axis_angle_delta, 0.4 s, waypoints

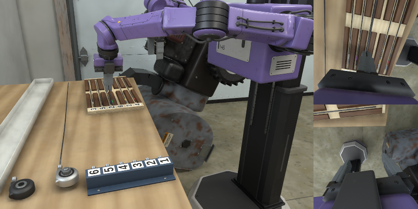R 325 -278 126, 0 0 -100, 0 -100 0, 94. L 577 -105 58, 2 -21 -98, -99 10 -5, 2. Camera 751 815 367, -34 -86 -38, -93 37 0

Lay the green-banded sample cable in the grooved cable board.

right position: 0.0 0.0 0.0
left position: -3.6 -8.4 -1.8; rotation: -0.39 0.92 0.01 0.4; gripper: 0.0
